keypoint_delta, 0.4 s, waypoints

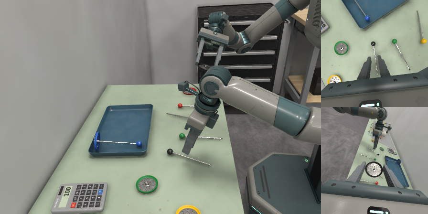R 159 413 991, -31 48 -82, -93 -34 16, 67. L 52 550 647, -28 95 14, 46 0 89, 26. Camera 609, -4 52 85, 100 7 0

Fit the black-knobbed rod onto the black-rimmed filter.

R500500500491497502509503499 L498545505500500499501500499
